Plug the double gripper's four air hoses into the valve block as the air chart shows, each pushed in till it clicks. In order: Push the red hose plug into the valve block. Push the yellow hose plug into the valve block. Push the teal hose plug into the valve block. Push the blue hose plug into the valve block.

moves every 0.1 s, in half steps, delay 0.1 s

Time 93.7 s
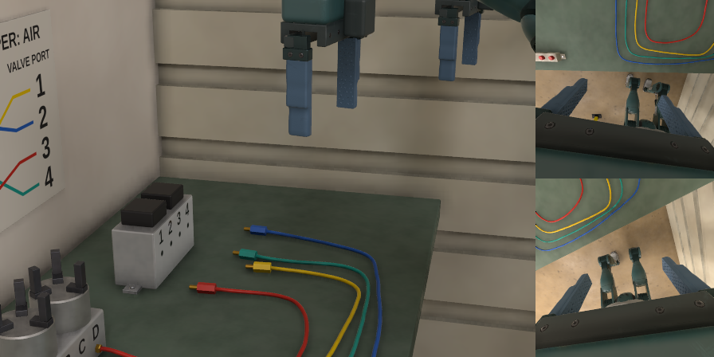C519 R570562548500600500545500589110e633521586 L518557463501600500545500590110e563521405

hold
B502499505
B508498517
B515496534
B522495550
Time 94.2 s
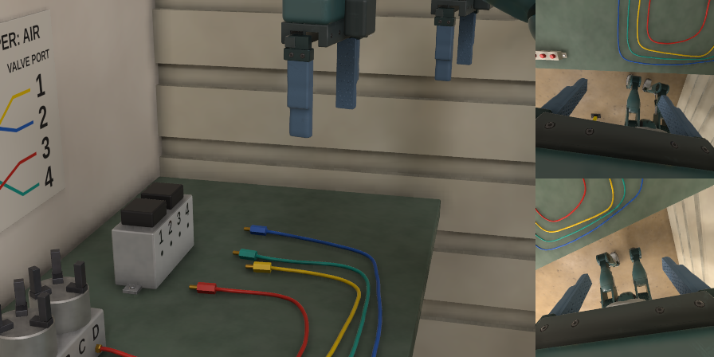C519 R567562547500600500542500591110e630521587 L518557460500600500542500591110e563521404

B528494562
B531493569
B532493570
B530493567
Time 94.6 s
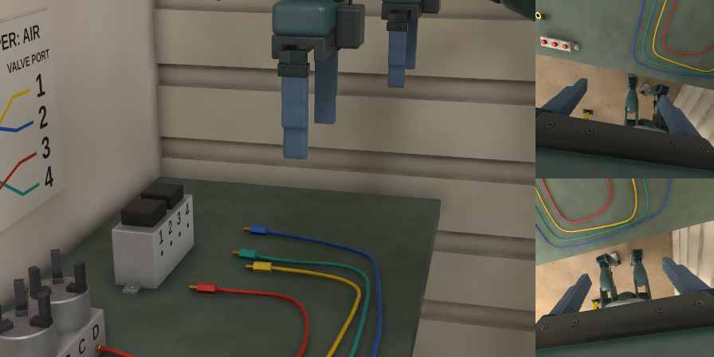C519 R546562538500600500525500597110e604521588 L514557444501600500525500597110e568521398

B526494559
B520495547
B514497532
B506498515
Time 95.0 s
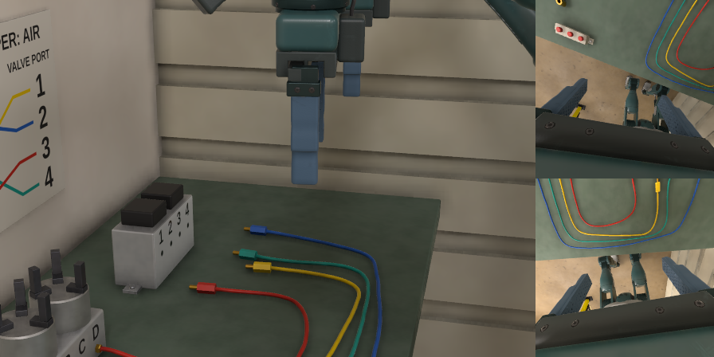C519 R529562527501600500509500600110e577521586 L513557429501600500509500600110e575521392

hold
hold
hold
hold
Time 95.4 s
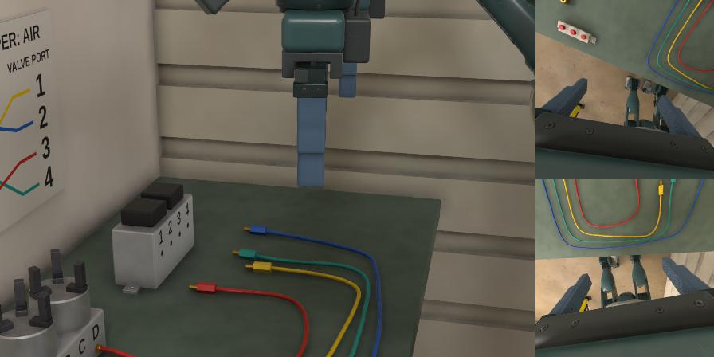C519 R529562526500600500508500600110e573521585 L513557428500600500507500600110e576521391

hold
hold
R487514507500500502460
R472532515501502506460
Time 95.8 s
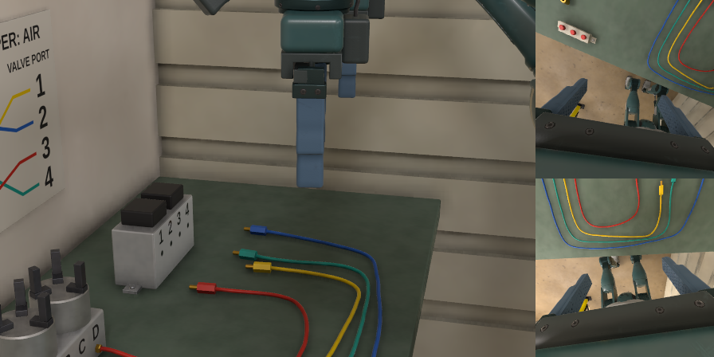C519 R528562526500600500508500600110e573521585 L513557428500600500507500600110e576521391

R455552527501502508460
R446566535501502510460
R440574536501504512460e488530521
R440574536501504512460e488528519
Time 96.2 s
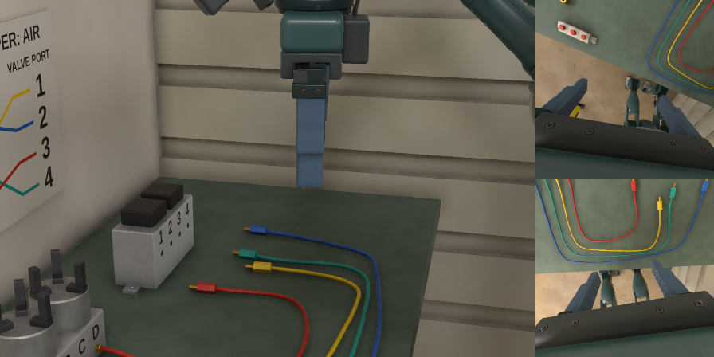C519 R519574532494600501510500600074e570525588 L513557428501600500507500600110e576521391

R442574534501502512462e488530517
R446576535503502514500
R446580535503504514500
R448580533501504514500
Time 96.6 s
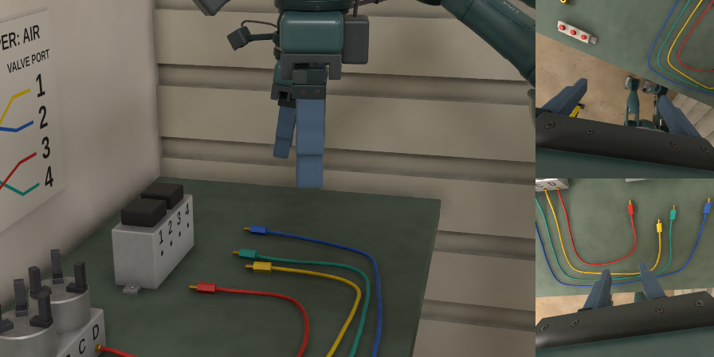C519 R507590540485599502512499599038e568532592 L513557428501600500507500600110e576522391

R451580531501504512500
R451582529501504512500
R453584527501504512500e483532504
R455586525501502514500
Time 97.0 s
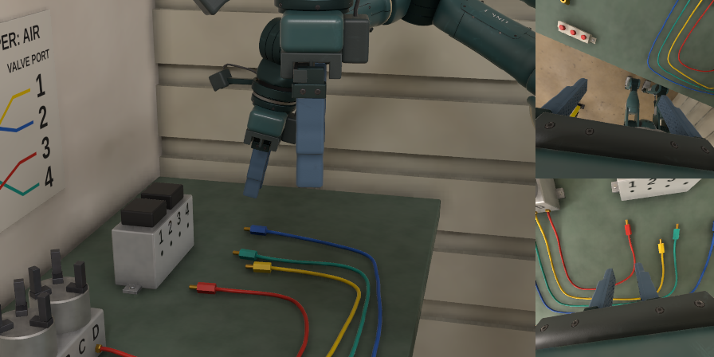C519 R496608546477597504515500599032e564540594 L513557428500600500507500600110e576521391

R458586522503502514500
R462586520503504512500
R471566511501502510500
R483540506
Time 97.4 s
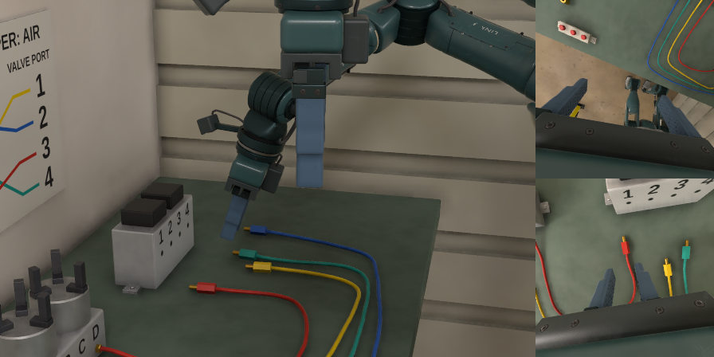C519 R488626551468595506517500599032e560548594 L513557428501600500507500600110e576521391

R492516501
R498506500500502502500
hold
R500498500500500500500
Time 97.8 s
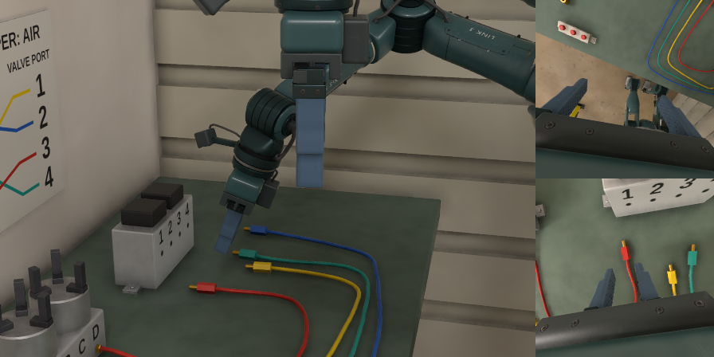C519 R486629551466594506517500598032e558551594 L513557428501600500507500600110e576521391

hold
R500500500
R500502500
R498512500
R494522501
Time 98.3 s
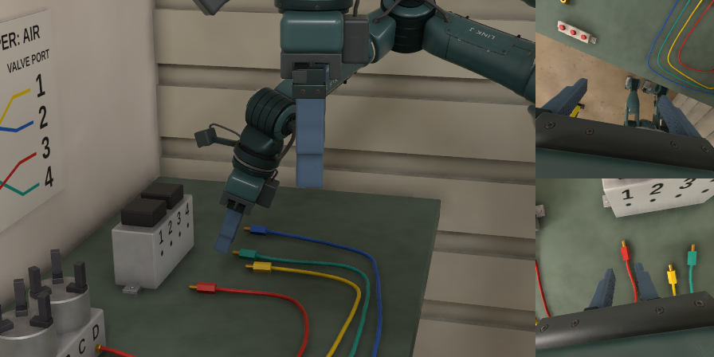C519 R486629551466594506517500599032e558551594 L513557428501600500507500600110e576521391

R488536503
R485546505500502500500
R483552504
R483552504e484526484
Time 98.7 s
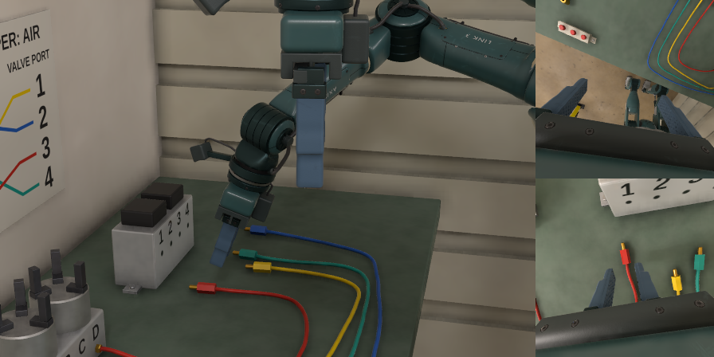C519 R484636552467594506517500598032e556555592 L513557428501600500507500600110e576521391

R484546502
R486538503
R490528501e492530497
R494518501e499528506
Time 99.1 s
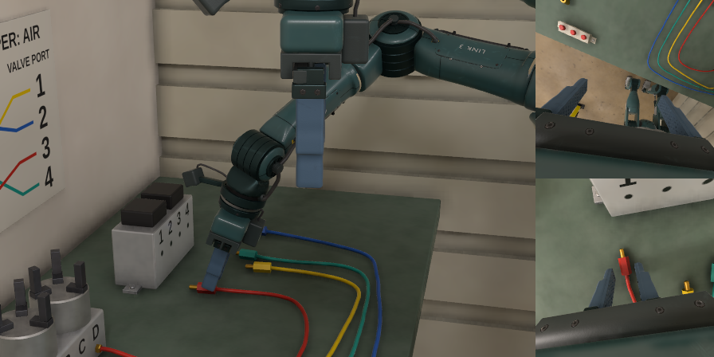C519 R481646553467594506518500598032e553560589 L513557428501600500507500600110e576521391

hold
hold
hold
R500500500500500500468
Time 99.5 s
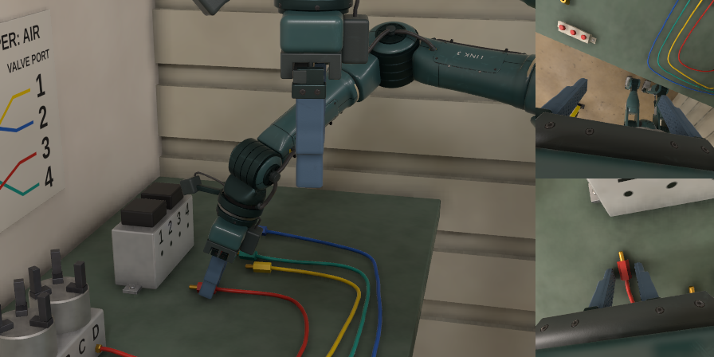C519 R480648553467594506518500598032e553564590 L513557428501600500507500600110e576521391

hold
hold
hold
hold
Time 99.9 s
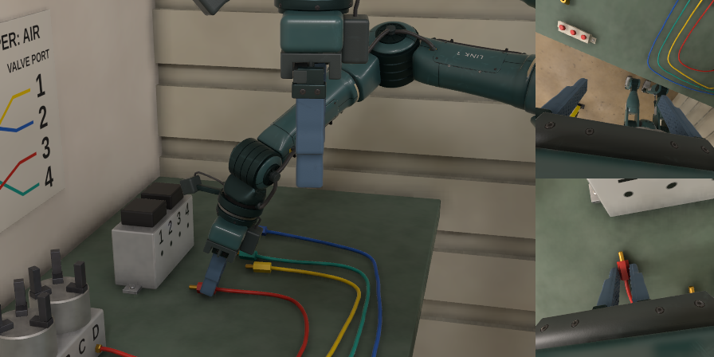C519 R480648553467594506518500598016e553564590 L513557428501600500507500600110e576521391

hold
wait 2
R500486504
R501470512
R504460535500504500500
